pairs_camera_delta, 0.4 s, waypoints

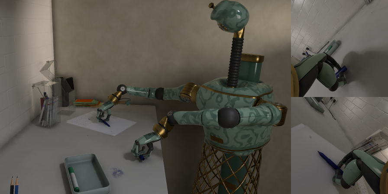R -223 131 1354, -18 97 17, -78 -3 -63, 1, tips 14 27 90, 16 44 92, 6 38 52. L -21 234 1004, -20 96 19, 90 10 43, 2, tips 15 -28 90, 15 -46 92, 5 -38 53. Camera 502, 5 -96 -27

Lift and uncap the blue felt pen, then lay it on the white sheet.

R: position x=+1 y=+0 z=+1 grip=-1 thumb thumb_x=+2 thumb_y=+11 thumb_z=-5 index index_x=+3 index_y=-13 index_z=-9 middle middle_x=+0 middle_y=+0 middle_z=+0 | L: position x=-1 y=+5 z=+1 rotation rx=+0.1 ry=+0.2 rz=-0.5 grip=-2 thumb thumb_x=+1 thumb_y=-11 thumb_z=-5 index index_x=+3 index_y=+12 index_z=-8 middle middle_x=+0 middle_y=+0 middle_z=+0
